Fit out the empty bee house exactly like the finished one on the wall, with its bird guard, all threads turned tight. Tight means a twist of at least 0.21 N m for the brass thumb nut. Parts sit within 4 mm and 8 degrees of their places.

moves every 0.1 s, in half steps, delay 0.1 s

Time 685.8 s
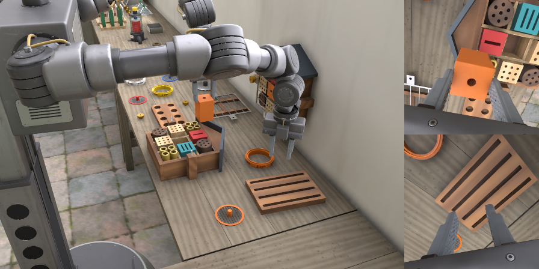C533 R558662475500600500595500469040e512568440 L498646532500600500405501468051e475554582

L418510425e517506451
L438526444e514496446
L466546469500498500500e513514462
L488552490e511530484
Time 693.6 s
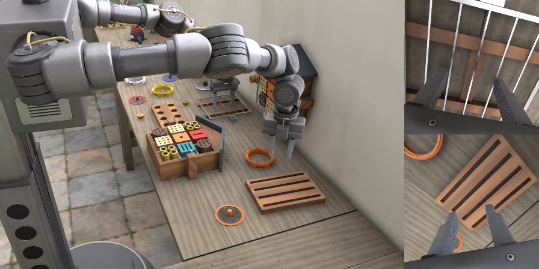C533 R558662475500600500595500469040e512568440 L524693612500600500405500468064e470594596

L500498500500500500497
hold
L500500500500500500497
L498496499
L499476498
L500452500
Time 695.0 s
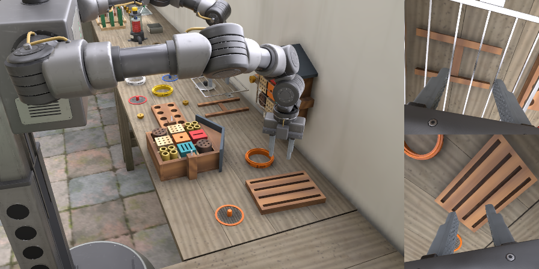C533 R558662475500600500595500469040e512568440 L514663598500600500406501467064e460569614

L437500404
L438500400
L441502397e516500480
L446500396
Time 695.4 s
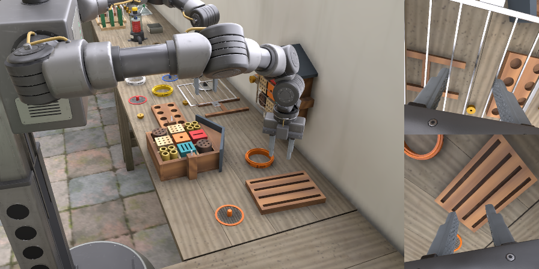C533 R558662475500600500595500469040e512568440 L501662578501600500406501467064e460569614

L453500394
L458500391e543488440
L464500391e547484426
L466498390e546494422
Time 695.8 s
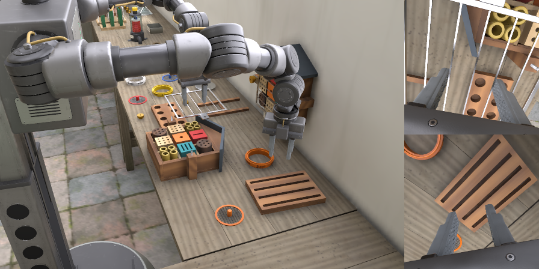C533 R558662475500600500595500469040e512568440 L492663556500600500406501467064e468567602

L468498390e544506417
L473498388e543508413
L475502390500498500500e540512403
L477502397e534496402
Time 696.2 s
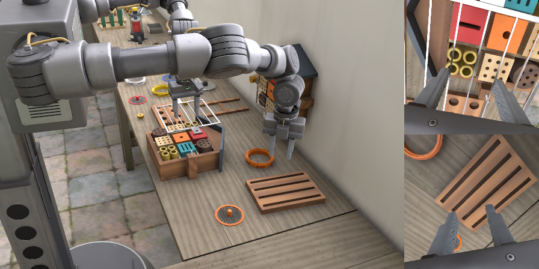C533 R558662475500600500595500469040e512568440 L485663532500600500406500467064e478569583

L483514430e521490423
L491526462e511504455
L495520488e504510487
L498506499
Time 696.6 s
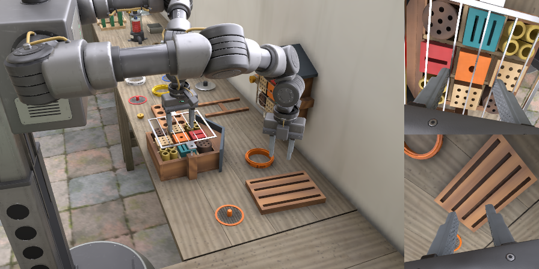C533 R558662475500600500595500469040e512568440 L482667518500600501406500466064e481569572

hold
hold
hold
L500502500
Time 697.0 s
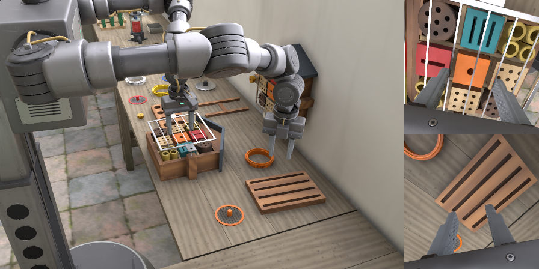C533 R558662475500600500595500469040e512568440 L482667519500600500406500466064e481569572

L501508502
L501508502
L499508502
L498506499
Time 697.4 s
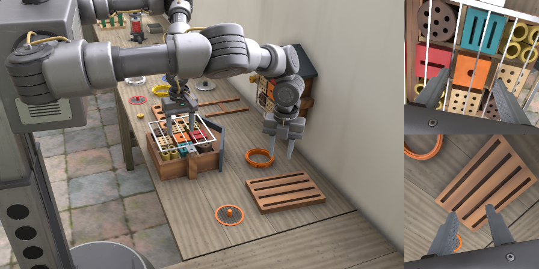C533 R558662475500600500595500469040e512568440 L482668519500600500406500466064e481571572

L498506499
L500504500
hold
hold
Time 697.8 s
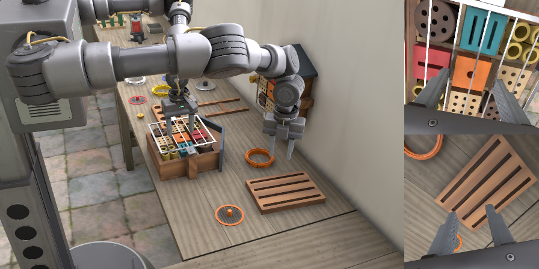C533 R558662475500600500595500469040e512568440 L482670519500600500406500466064e481572572

hold
L500510500
L500520500
L498516499
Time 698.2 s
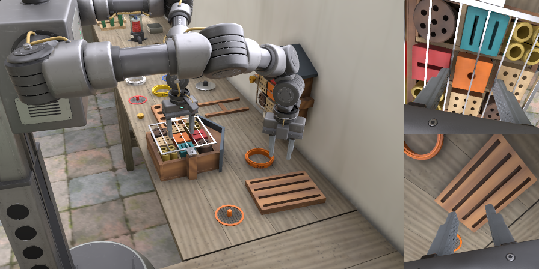C533 R558662475500600500595500469040e512568440 L482672519500600500406500466064e481574572

hold
hold
L498500499500500500508
hold
L500500500
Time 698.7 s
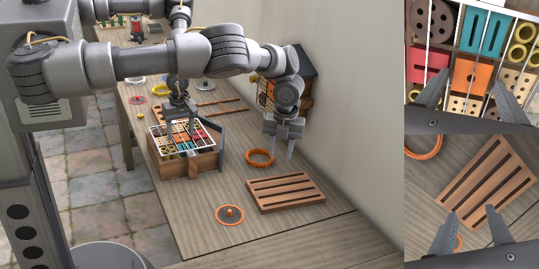C533 R558662475500600500595500469040e512568440 L482673519500600500406500466064e481574572

hold
L500498500
L500488500
L500476500
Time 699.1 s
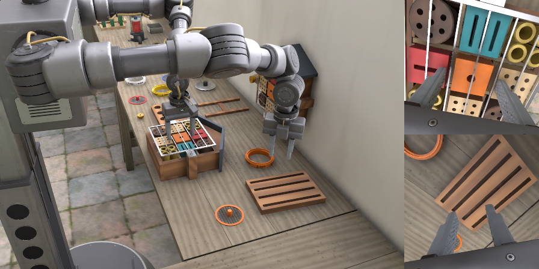C533 R558662475500600500595500469040e512568440 L482672519500600500406500466072e481574572

L500460500
L500452500
L500460500
L498472499
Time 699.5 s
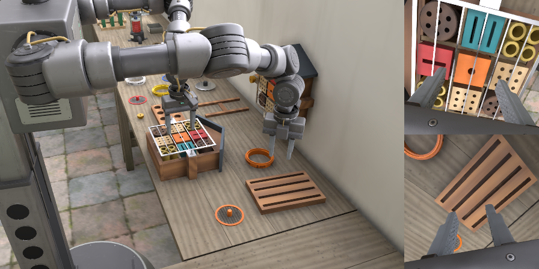C533 R558662475500600500595500469040e512568440 L482664519500600500406500466072e480567573

L500486500499500502500
hold
L500500500
hold
